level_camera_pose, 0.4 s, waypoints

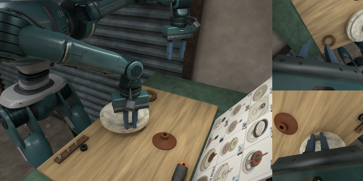R -18 427 523, 0 100 0, -96 0 -26, 16. L 163 272 779, 0 100 0, -94 0 -34, 45. Base. Camera 1318, 0 49 87, 100 0 0
R496607381500600500404500474016 L541568445500600500406500466045 B500500500

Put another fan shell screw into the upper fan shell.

R490601379500600500406500465016
